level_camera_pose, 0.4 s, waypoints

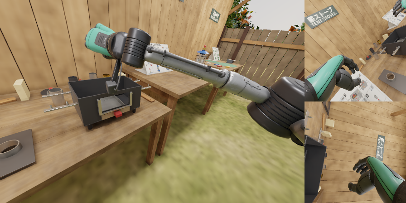R -165 68 434, -16 33 93, -94 -35 -3, 41, tips 15 19 124, 22 75 126, 4 75 125, -13 75 122, -27 77 109. L -497 90 60, -12 88 46, 24 48 -85, 20, tips 15 -30 124, 24 -64 125, 6 -65 125, -10 -41 66, -21 -39 60. Base. Head -17 6. Camera 412, 6 50 86, 99 -13 0
R459517359484533593406465497041t500500500i500500500m500500500r500500500l500500500 L376523265488588546524548415020t500500500i500500500m500500500r500500500l500500500 B500500500 E500500

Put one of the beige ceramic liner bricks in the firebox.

R463534354493583556419463545041 L376522265488588546524548415020
